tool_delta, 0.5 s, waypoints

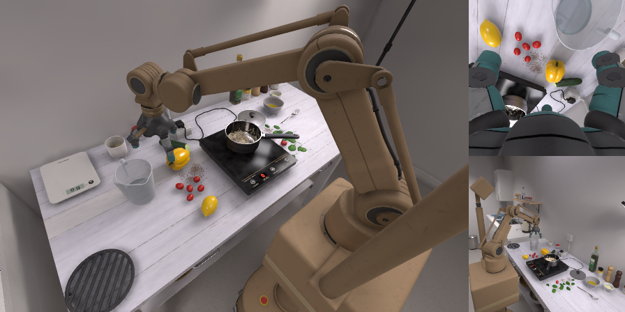R -197 503 527, 0 100 0, -62 0 78, 131, tips 0 -76 120, 66 38 119, -66 38 119. Camera 755, 7 72 69, 100 -9 0

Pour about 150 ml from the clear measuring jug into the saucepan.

R572521535500500540499t500501499i500500500m500500500
